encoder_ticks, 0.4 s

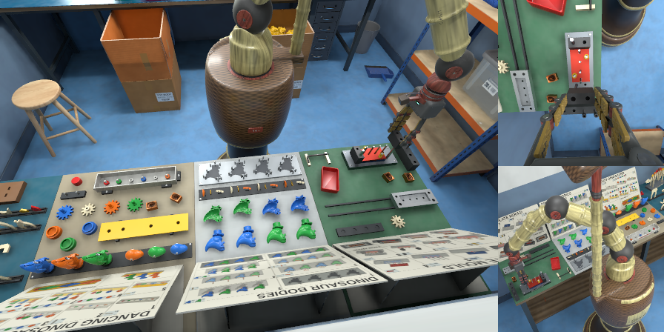R joints -56 26 31 84 0 38 -33, 368 505 141, 1 1 -100, -100 1 -1, 57. Torso joints 278. Base. Camera 877 -134 800, -56 10 -83, 14 99 2
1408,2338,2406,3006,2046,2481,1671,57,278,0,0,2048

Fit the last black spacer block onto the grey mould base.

1408,2347,2410,3002,2046,2471,1671,46,278,0,0,2048
